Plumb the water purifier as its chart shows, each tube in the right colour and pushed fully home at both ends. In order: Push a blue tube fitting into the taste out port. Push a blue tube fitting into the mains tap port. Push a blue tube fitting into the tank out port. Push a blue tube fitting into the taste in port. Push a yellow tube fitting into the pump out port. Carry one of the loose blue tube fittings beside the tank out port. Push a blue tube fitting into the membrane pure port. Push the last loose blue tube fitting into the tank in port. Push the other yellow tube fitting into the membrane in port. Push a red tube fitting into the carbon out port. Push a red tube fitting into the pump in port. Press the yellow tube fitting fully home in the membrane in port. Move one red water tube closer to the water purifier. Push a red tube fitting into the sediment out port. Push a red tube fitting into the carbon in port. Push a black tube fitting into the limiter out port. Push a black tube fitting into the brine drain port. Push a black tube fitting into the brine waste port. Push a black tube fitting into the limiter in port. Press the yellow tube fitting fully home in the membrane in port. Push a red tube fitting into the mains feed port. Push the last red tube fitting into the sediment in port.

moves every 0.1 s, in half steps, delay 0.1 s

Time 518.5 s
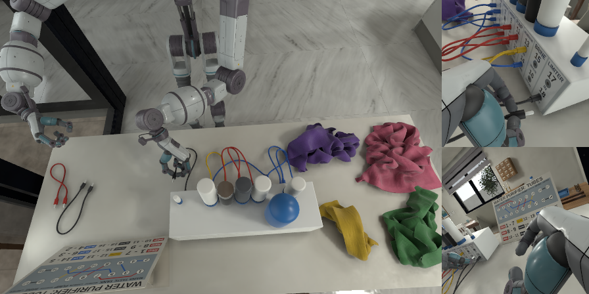C564 R338696362590544496504483402011t524536633i526581635m509554593e291644496 L445723327481579442402479503000t524457633i527430636m509444579e500711441

L597516505503486502500e517516544
L581536500502488501500e524512532
L555548492500492500500i504520487e526508519
L527548491t503480489i504519488
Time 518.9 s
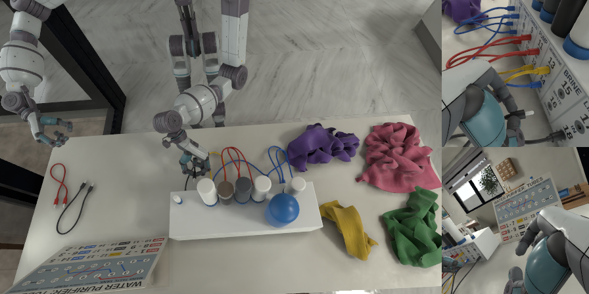C564 R338696362590544496504483402011t524536633i526581635m509554593e291644497 L462729327484580442403477495000t524457633i527430636m509444579e505713448

L508538491500498500500t502483492i503516491m500499499
L500520496t502484492i502515491
L500506500t501488495i501512494
Lt502486493i498513493
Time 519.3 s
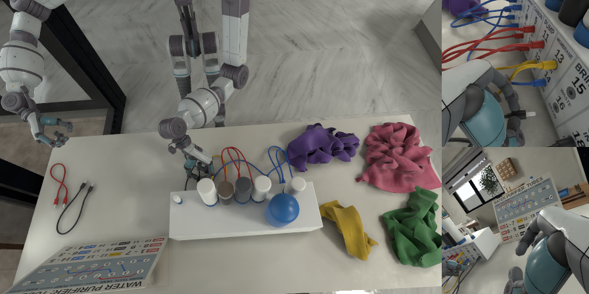C564 R338696362590544496504483402011t524536633i526581635m509554593e291644496 L463734326484580442403477494000t523458634i534431636m509443578e505714449

Lt503483492i496514492
hold
Lt503487494i500512493
Lt503484492i497514492
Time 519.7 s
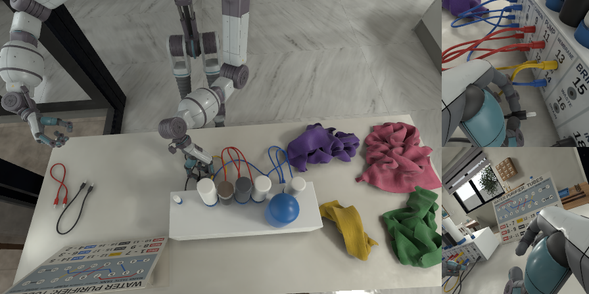C564 R338696362590544496504483402011t524536633i526581635m509554593e291644496 L463734326484580442403477494000t522458634i532431636m509443578e505714449

Lt504482490i499516490m500501501
Lt503485493i502514492m500501500
Lt503487494i503512493
hold
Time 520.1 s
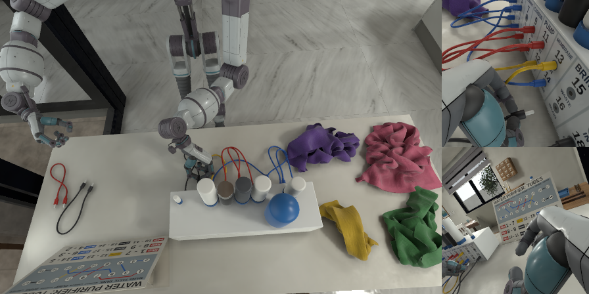C564 R338696362590544496504483402011t524536633i526581635m509554593e291644496 L463734326484580442403477494000t523457634i527431637m509444578e505714449

hold
Lt502485493i501514492m500500501
Lt502483491i501516490
Lt503483491
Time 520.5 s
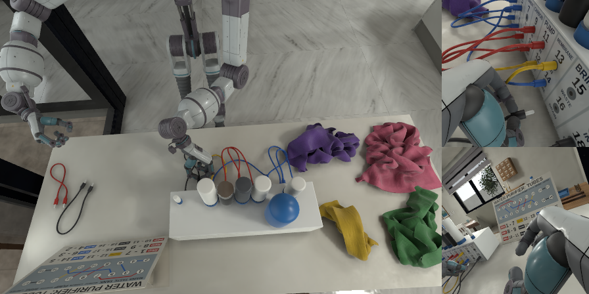C564 R338696362590544496504483402011t524536633i526581635m509554593e291644496 L463734326484580442403477494000t523457634i527431637m509444578e505714449

Lt503486494i503513493m500499499
Lt503484493i501515491
Lt503482491i501517489
Lt504480489i503519487m500500501
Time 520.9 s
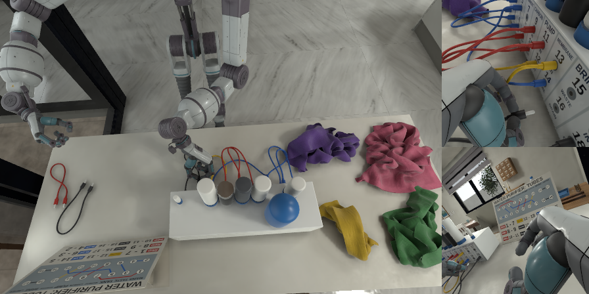C564 R338696362590544496504483402011t524536633i526581635m509554593e291644496 L463734326484580442403477494000t523457634i527430637m509443578e505714449

Lt503482491i504517489m500501500
Lt503486493i503514492m500500499
Lt502488494i502512493m500500499
hold
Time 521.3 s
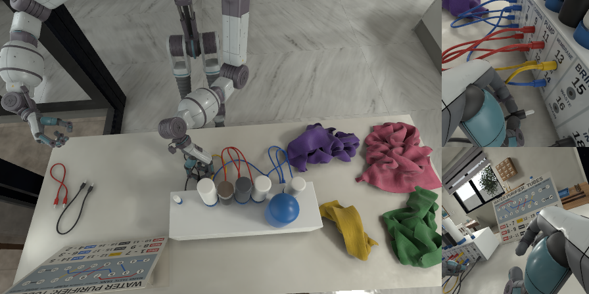C564 R338696362590544496504483402011t524536633i526581635m509554593e291644496 L463734326484580442403477494000t523457634i527430637m509444577e505714449

Lm500500501
hold
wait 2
L492484502
L483464504
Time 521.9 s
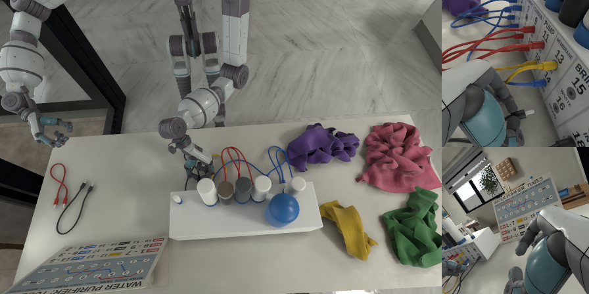C564 R338696362590544496504483402011t524536633i526581635m509554593e291644496 L463734326485580442403477494000t523457634i527430637m509444578e504714448

L473450504
L466452504t503485493i503514492e482492476
R500500500 L457472503t503486493e488490471
L456500502i503513492e485492479
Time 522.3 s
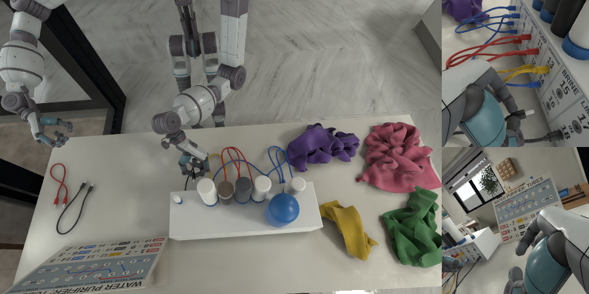C564 R338696362590544496504483402011t524536633i526581635m509554593e291644496 L457724327484580442403477494000t523457634i527430637m509444578e501712444

L472528499t502487494e491498496
L498548496i502512493e503502509
L529546495i501513492
L551528495t502484492i501515491
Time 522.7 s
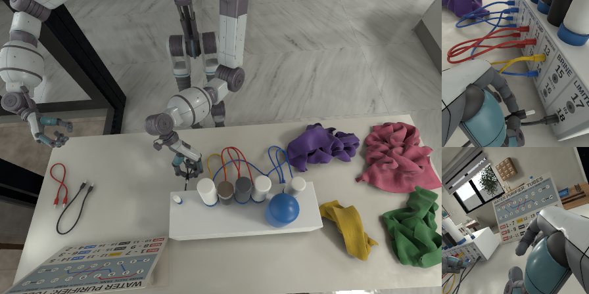C564 R338696362590544496504483402011t524536633i526581635m509554593e291644496 L452730327485580442403477494000t524457634i529430637m509444578e500712444

L553516496t503482491i502517489
L542508498t503486493i503514492
L523502501t502488494i502512493
Lt502485493i501514492
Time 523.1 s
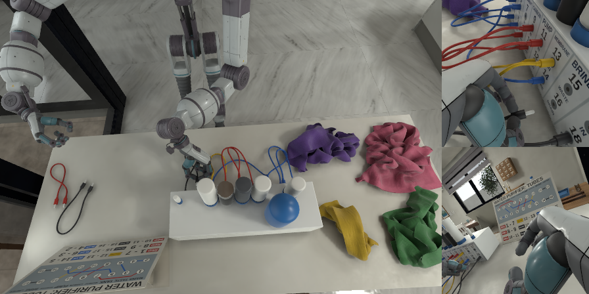C564 R338695362590544496504483402011t524536633i526581635m509554593e291644496 L462734326484580442403477494000t523457634i528430637m509444578e506713447

Lt503483492i502516490
Lt503487494i503513493
Li503512493
hold
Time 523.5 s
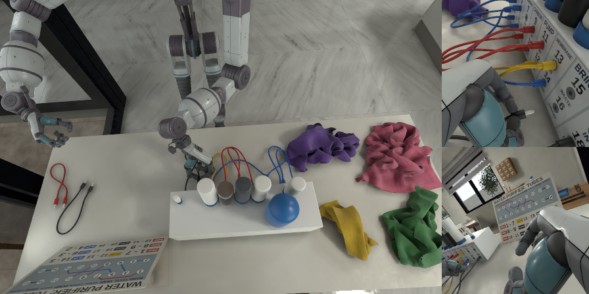C564 R338696362590544496504483402011t524536633i526581635m509554593e291644496 L463734326484580442403477494000t523457634i527430637m509444578e507713447

L500500500t502486494i502513492
Lt502484492i501516490
Lt503482491i502518489
Lt503480489i501519487
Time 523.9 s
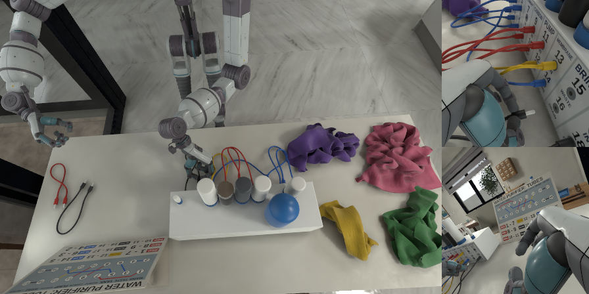C564 R338696362590544496504483402011t524536633i526581635m509554593e291644496 L463734326484580442403477494000t524457634i532431637m509444578e507713447

Lt504477487i500521486
Lt504480489i503520487
Lt503483491i503516490m500500499
Lt503487494i503513493
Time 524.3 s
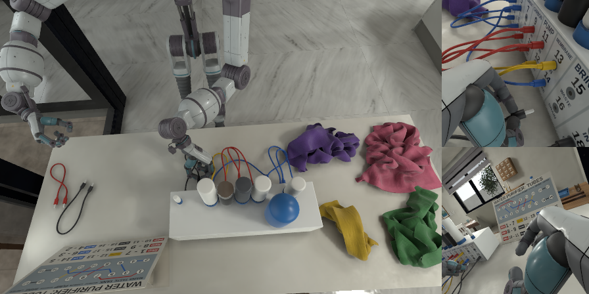C564 R338696362590544496504483402011t524536633i526581635m509554593e291644496 L463734326484580442403477494000t523457634i527431637m509444578e507713447

Lt502486493i501514492
L500500500t503484492i500516490m500500501
Lt503484492
Lt503487494i503513493
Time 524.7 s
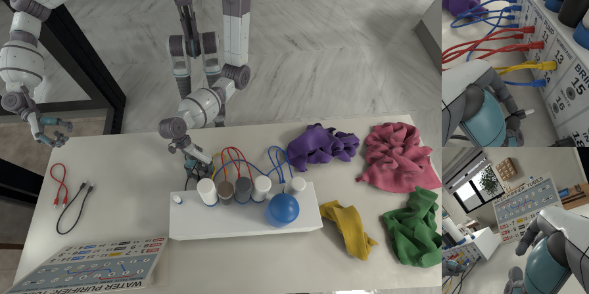C564 R338696362590544496504483402011t524536633i526581635m509554593e291644496 L463734326484580442403477494000t523457634i527431637m509444578e507713447

hold
Lt502487494
Lt502485493i501515491
Lt503482491i502517489
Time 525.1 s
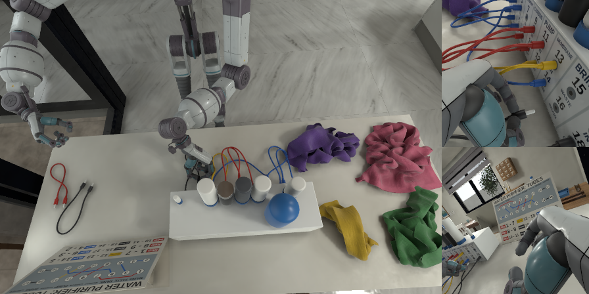C564 R338696362590544496504483402011t524536633i526581635m509554593e291644496 L463734326484580442403477494000t523457634i529431637m509444578e507713447

hold
Lt503487493i503513492m500500499
hold
Lt502487494
